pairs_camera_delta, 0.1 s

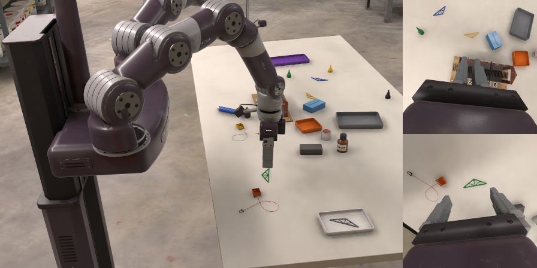R 197 62 1451, 4 88 48, 15 -48 87, 90. L 258 -271 1889, 69 60 39, 7 48 -87, 15. Base. Camera 1660, -6 -87 -49

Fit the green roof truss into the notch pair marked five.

R: position x=+3 y=+14 z=+14 rotation rx=+0.2 ry=-0.4 rz=-1.3 | L: position x=+0 y=+0 z=+0 | base forward=+0 left=+0 turn_left=+0.0
